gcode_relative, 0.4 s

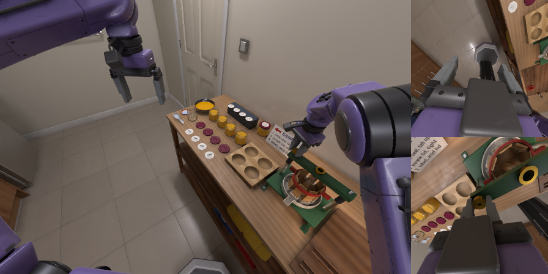R 562 -321 234, 0 0 -100, -95 -31 0, 29. L 494 228 482, 0 0 -100, 0 -100 0, 94. Base. Camera 131 9 709, 70 8 -71, 11 -99 0

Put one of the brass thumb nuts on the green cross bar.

T1 G91 G1 X1.5 Y0.0 Z0.8 A0.1 B0.0 C-36.8 S24.8
